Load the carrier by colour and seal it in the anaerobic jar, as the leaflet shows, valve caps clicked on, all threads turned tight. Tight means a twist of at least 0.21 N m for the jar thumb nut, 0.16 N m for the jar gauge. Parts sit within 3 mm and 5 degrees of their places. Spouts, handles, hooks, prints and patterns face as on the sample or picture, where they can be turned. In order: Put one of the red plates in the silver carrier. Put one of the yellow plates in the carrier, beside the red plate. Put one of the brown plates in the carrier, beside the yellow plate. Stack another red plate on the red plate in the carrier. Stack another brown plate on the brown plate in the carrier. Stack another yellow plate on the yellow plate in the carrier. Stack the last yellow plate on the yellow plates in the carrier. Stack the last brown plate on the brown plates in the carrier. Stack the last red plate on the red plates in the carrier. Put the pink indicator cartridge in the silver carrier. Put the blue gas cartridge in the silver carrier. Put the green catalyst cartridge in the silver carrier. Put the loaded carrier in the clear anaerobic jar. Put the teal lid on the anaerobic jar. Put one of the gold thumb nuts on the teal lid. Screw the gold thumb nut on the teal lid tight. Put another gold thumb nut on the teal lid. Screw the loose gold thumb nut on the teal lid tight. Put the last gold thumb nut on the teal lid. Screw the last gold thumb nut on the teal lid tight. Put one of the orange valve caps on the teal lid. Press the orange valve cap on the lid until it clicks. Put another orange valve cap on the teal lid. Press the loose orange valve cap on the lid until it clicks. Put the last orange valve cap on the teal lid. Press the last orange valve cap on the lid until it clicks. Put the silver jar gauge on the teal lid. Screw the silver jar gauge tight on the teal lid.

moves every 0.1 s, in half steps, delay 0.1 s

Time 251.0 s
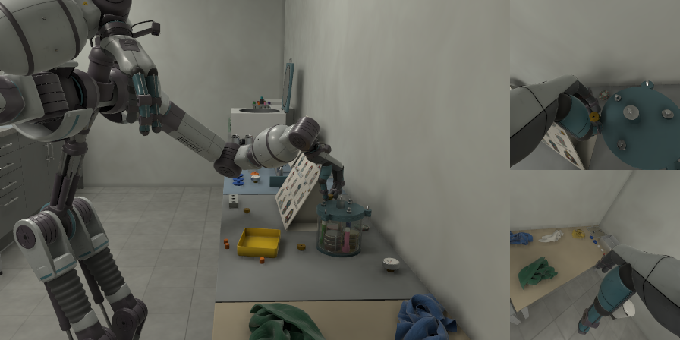C514 R443529474499600501552501414119t521486652i530630654m506630655e348516426 L565613624500600500422499438019t522460652i534422654m509420654e475597690

L498498504502594498500e464466603
L498498504500612498500m500506498
L498498504498618500500
L498498504496612500500e471440593
L500498504496604500500
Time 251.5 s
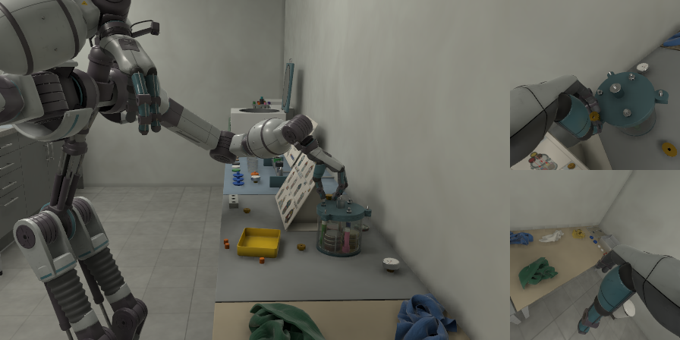C514 R443529474499600501552501414119t521486652i530630654m506630655e348515426 L564613624499600502403499525018t522460652i533422654m509420654e467586715

L500498502496594498500e496444550
L502496502496580498500
L502496502496556500500t500492498i500503499m500504498
L502496500496510500500t500498500i500501500m500501500
L502498498498464500500t500501500i500499500m500499500e491522493
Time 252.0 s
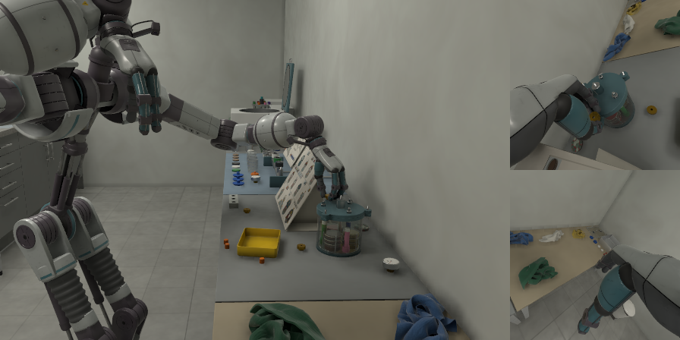C514 R443529474499600500552501414119t521486652i530630654m506630655e348516426 L564613625500600500430500572019t523461653i534422654m509420654e467578721

L500498496500426500500e485566465
L500500496500406500500i500499500m500499500e491580445
L502500498500392500500t500501500i500498500m500499500
L504498498502386500500t500500499i499500500m500501499
L504500498502382500500t500499500i500501500
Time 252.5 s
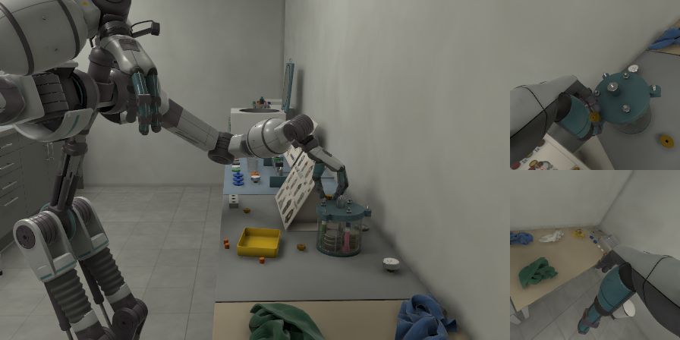C514 R443529474499600500552501414119t521486652i530630654m506630655e348516426 L565613624499600499400499499023t522463652i533420654m509418654e467593708

L502500496502384500500t499502501i500498501m500500501
L502498496504400500500t499503501i501501501m500503501
L502498496506426500500t500498500i500501500m500501500e538498427
L500498498506474500500t501490498i500505499m500504498e523478488
L500498502504524500500t501484496i499507498m500507497
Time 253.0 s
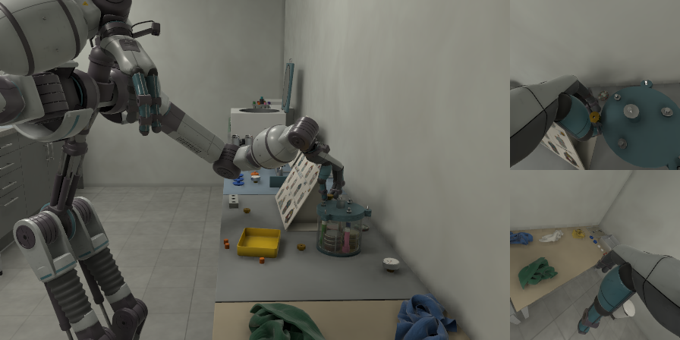C514 R443529473499600500552501414119t521486652i530630654m506630655e348515426 L565613623500600500425500434021t522462653i533421654m509419654e475598688

L496502504502570502500
L498500504500600500500e463466607
L498500504498614500500i499505499
L498500504498618500500
L498500504498612500500t498489497i499504499e473438590
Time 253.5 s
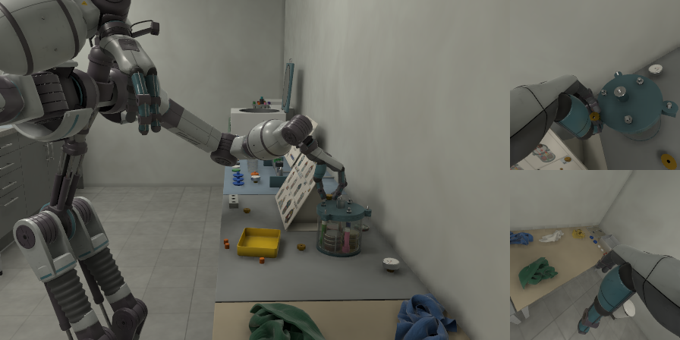C514 R443529474499600501552501414119t521486652i530630654m506630655e348515426 L564613624499600502400499510018t523460653i533423654m509421654e468589711

L500500504496602500500t498490497
L500500502496590500500t498492498i500503499m500505499e496448545
L502500502496576500500
L502500502496548500500t499495499i500501500m500503499
L502500500496500500500t500499500i499500500m500501500
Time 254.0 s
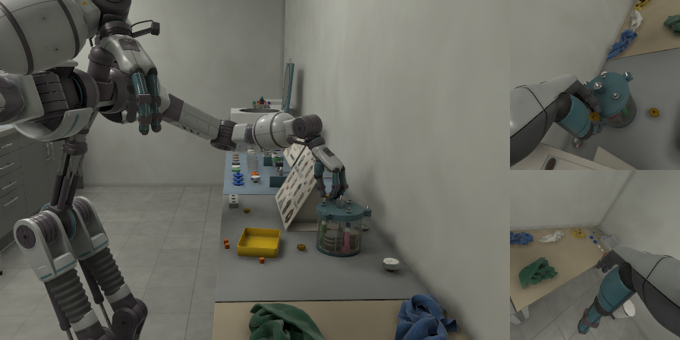C514 R443529474499600500552501414119t521486652i530630654m506630655e348515426 L564613624500600501429499571018t522460653i534423654m509420654e467578721

L502500498498456500500t501500500i499499500m500499500e489532491
L502500498500424500500e485570461
L502502498500404500500t500500499i500499500m500499500
L502500498500392500500t500501500i500499500m500499500
L502500498502386500500t500501500m500500499
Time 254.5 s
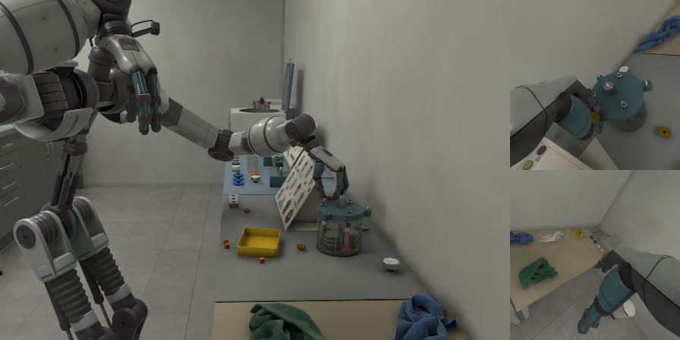C514 R443529474499600500552501414119t521486652i530630654m506630655e348515426 L565613624499600499401499515022t523462653i533421654m509418655e466590712

L502500498502382500500
L502498498504386500500t499501500i500499500m500502500
L502498496504406500500t499499500i501500500m500500501
L502498496504434500500t499493498i500503499m500502499e537500435
L500500498504484500500t500487497i499506499m500505498
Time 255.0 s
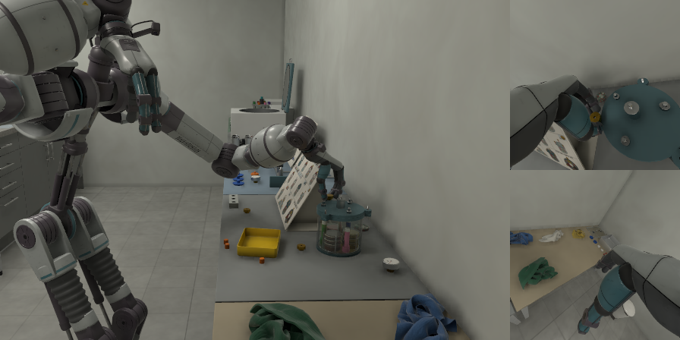C514 R443529474499600500552501414119t521486652i530630654m506630655e348515426 L565613624500600498425499434022t522462653i534421654m509419654e474599688

L500498502504534500500t501486496i499507498m500506497e498474546
L498498504502578502500
L498498504502604500500
L498498502500616500500i499504499m500505499e459454614
L498498502498618500500
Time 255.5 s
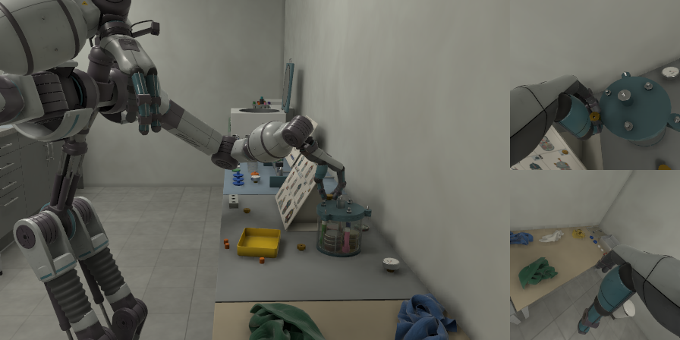C514 R443529474499600501552501415119t521486652i530630654m506630655e348515426 L565613624500600502400500493017t523459652i534423654m509421653e469591707

L500498502496610500500e477436586
L500498502496602500500e489438565
L500498502496588500500
L500498500496574500500
Lt500494499i500503500m500503499
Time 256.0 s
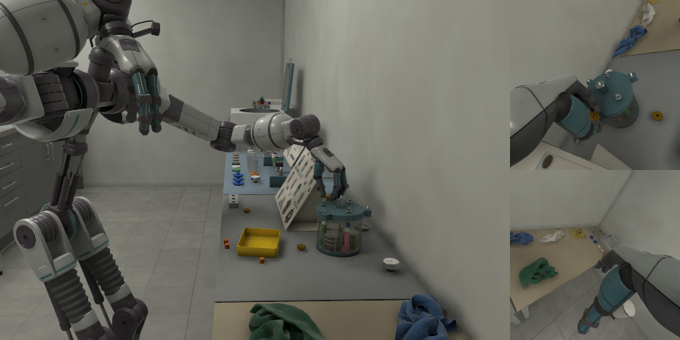C514 R443529474499600500552501414119t521486652i530630654m506630655e348516426 L564613625500600501428499569017t523459652i533423654m509420654e467579721

L502498498496490500500t501500500i501500500m500501500
L500498496498446500500t500501500i500499500m500499500e489536485
L500500496500418500500e486572457
L500500496500400500500i499498500m500499500
L502500498500390500500t500500499m500499500
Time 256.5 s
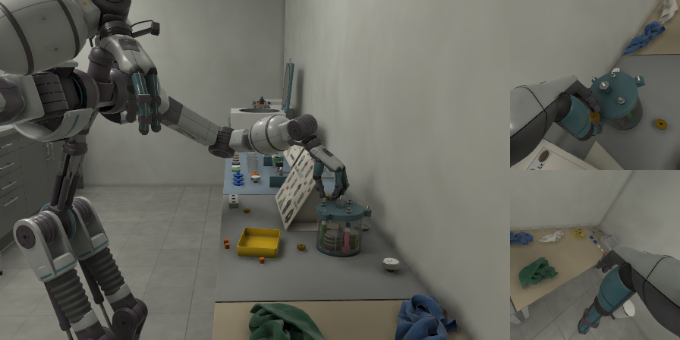C514 R443529474499600500552501414119t521486652i530630654m506630655e348515426 L564613624500600500408500540021t523462653i534421654m509419654e466585717

L504498500502384500500
L502500498502382500500i500501500
L502498496504388500500t499504501i501499500m500502500
L502498496504408500500t499501501m500501500e540522398
L502500498504434500500t500495500i500502500m500503499e537494439
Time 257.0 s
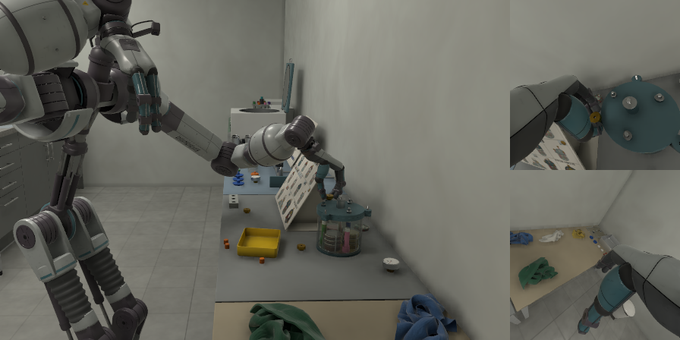C514 R443529474499600500552501414119t521486652i530630654m506630655e348515426 L565613624500600498420499440025t522465653i534420654m509419655e473600690

L500500500504466500500t501488497i499505499m500506498
L500498502t501487496i499506498m500507497
Lt501488497i499506499m500507498
Lt500493499i500503500m500504499
L500498500502506500500t500490498i499504500m500505499
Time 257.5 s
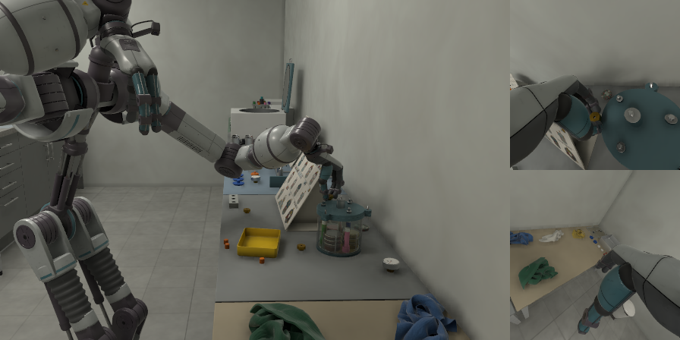C514 R443529474499600500552501414119t521486652i530630654m506630655e348516426 L565613624500600500430500429018t522460652i533423654m509421654e476598687

L500498500500528500500t500493498i500502499m500504499
L500500502500554500500t500495498m500503499e481482564
L500500502500586500500t500496499i500501499m500502499
L498498502500606500500m500502499
L498498502498616500500t501492498i499502500m500503499
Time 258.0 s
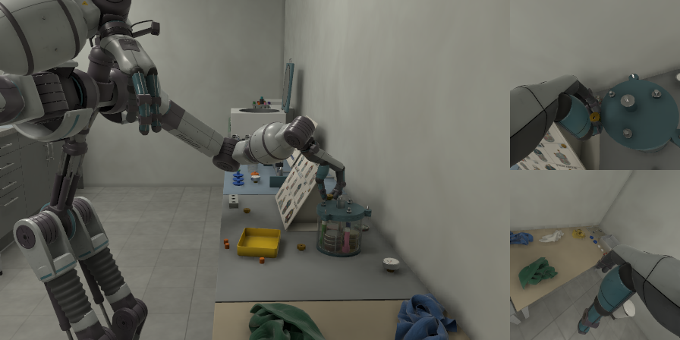C514 R443529474499600501552501415119t521486652i530630654m506630655e348515426 L565613624500600502406500467019t522461653i534423654m509421654e473595698

L498500502496616500500t501489497i499504499m500505498e466446599
L498498502496608500500e479434584
L500498502496598500500m500506498e493436561
L500498500496584500500t500491498
L500498500496570500500t500492498m500505498
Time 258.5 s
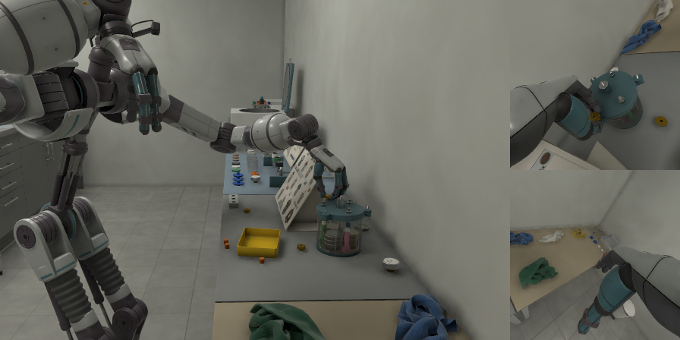C514 R443529474499600500552501414119t521486652i530630654m506630655e348515426 L565613625500600502422499562018t522460652i533423654m509421654e467579720

L500498500496530500500t500496499i500502500m500502499
L500498498496480500500t501500500i500499500m500499500
L500498496498438500500e486550477
L500500496500412500500t500500499i500498500m500499500e488578451
L500502498500398502500t500500499m500499500
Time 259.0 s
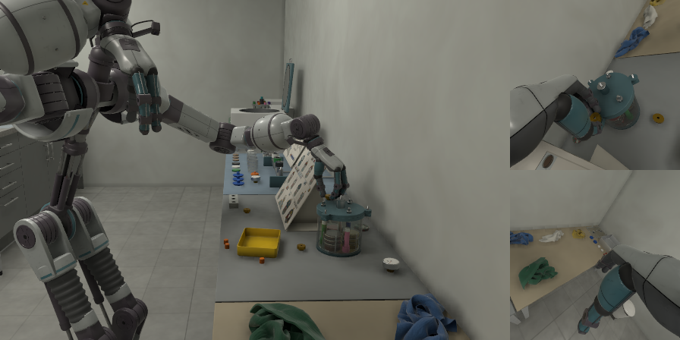C514 R443529474499600500552501414119t521486652i530630654m506630655e348516426 L564613624500600500411500545021t522462653i533421654m509419654e465586717

L504500498502388500500t500501500i500498500m500498500
L504500500502382500500t500501500i500499500m500500499
L502500498502380500500i500501500
L502498498504390500500t500499501m500503501
L502498496504412500500t500499500i500499500m500500501e538514405
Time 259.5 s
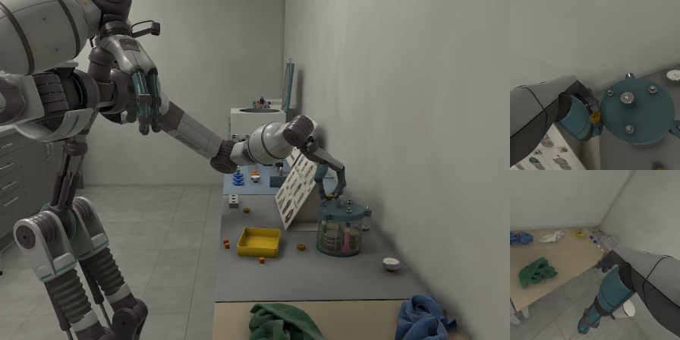C514 R443529474499600500552501414119t521486652i530630654m506630655e348515426 L565613624499600498414498450023t522464653i534421654m509419654e472599693

L502498498506452500500t501493498i500501499m500502499e529490460
L500498500504504500500t501488497i499504499m500505498
L498500504504552500500t501488497i499505499m500506497e487478563
L498498504502588500500t500492498m500505498
L498500504500610500500t499491497m500505498
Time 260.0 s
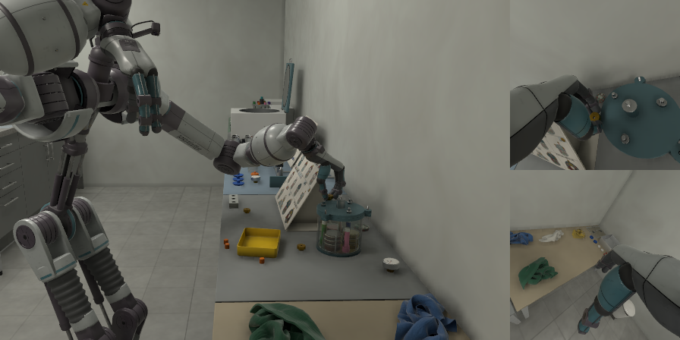C514 R443529474499600501552501414119t521486652i530630654m506630655e348516426 L565613624499600501408500461018t523460652i533423654m509420654e472595698

L498500504498618500500e457450612
L498498504496614498500t499489497i500504499m500506498e468440599
L500498504496604498500i500505499e480436580
L500500502496596500500t498490497e494442555
L502498502496582500500
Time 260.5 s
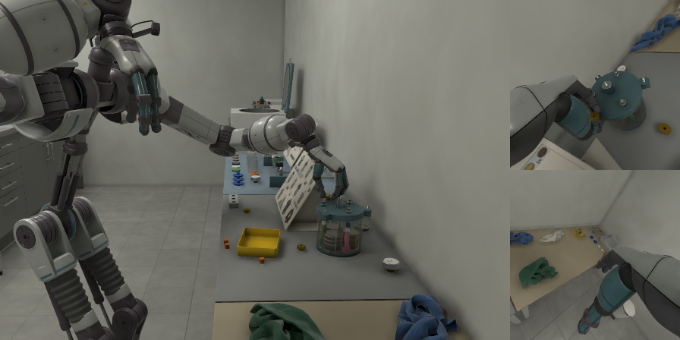C514 R443529474499600501552501414119t521486652i530630654m506630655e348515426 L564613624500600502415499553017t523459652i534423654m509420654e467581719

L502498502496564500500t499492498i499503499m500505498
L502498500496520500500t500497499i500501499m500502499
L502498498498472500500t501500500i500499500m500499500e494516497
L500500498498432500500e486558471
L500500498500410500500t501500500i500498501m500499500e488578449
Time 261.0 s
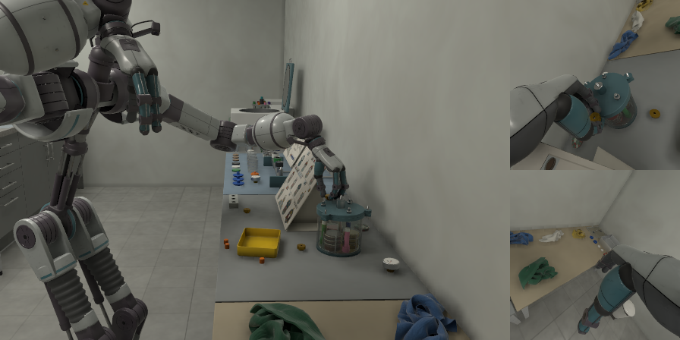C514 R443529474499600500552501414119t521486652i530630654m506630655e348515426 L565613624500600500417500556020t523461652i534422654m509418654e466583719

L502500498500396500500i500498500m500499500
L504498498502386500500t500499500i500499500m500501500
L504500498502382500500
L504500498502382500500t499502500i500498500m500500501
L502498498504396500500t499503501i500501501m500503501
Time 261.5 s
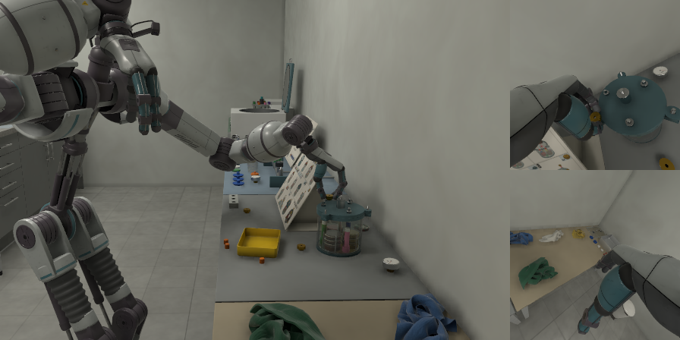C514 R443529474499600500552501414119t521486652i530630654m506630655e348515426 L565613624499600498407499463023t522462653i534420654m509419654e470598698

L502498496504418500500t499498500i500500501m500501500e541506416
L502500498504462500500t500491498i499503499m500504498e528482474
L500500500504512500500t501485496i499506498m500506497
L498498504504562500500t501487496
L498500504502596500500t501487497m499506498e466468603
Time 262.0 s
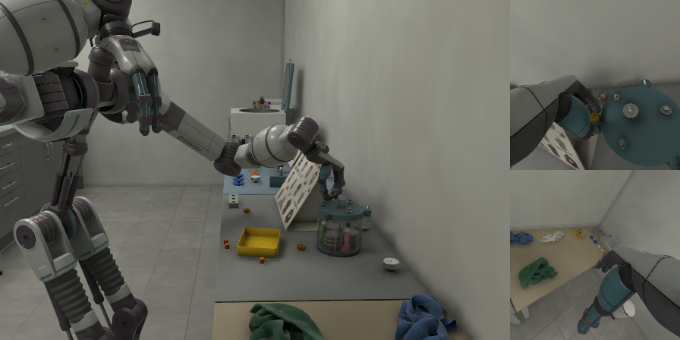C514 R443529474499600501552501414119t521486652i530630654m506630655e348515426 L565613624500600501414500448018t522460652i533423654m509420654e474596694

L498498504500612500500
L498498504498618500500
L500498504496612500500t499489497m500506498e472440595
L500498504496604500500t499490497m500505498
L500498504496594500500t499492497i499503499e496444550
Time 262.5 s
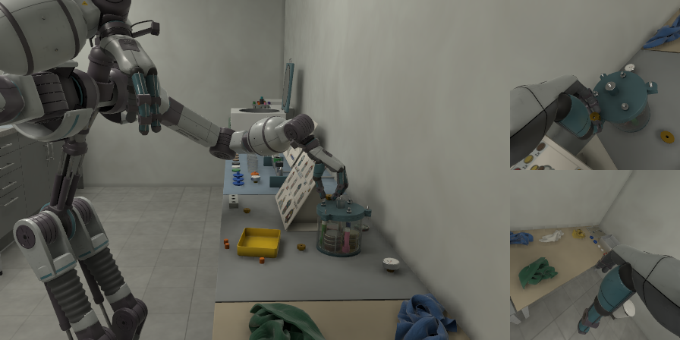C514 R443529474499600501552501414119t521486652i530630654m506630655e348516426 L564613624500600502409499541018t523459653i533422654m509420654e467583717

L502498502496580498500m500504498
L502498502496556500500t499495499i500502500m500503499
L502498500496510500500t500498500i500501500m500501500
L502498498498464500500t500499500i501500500m500499500e491522493
L500500498498426500500t500499500i500499500e483564465
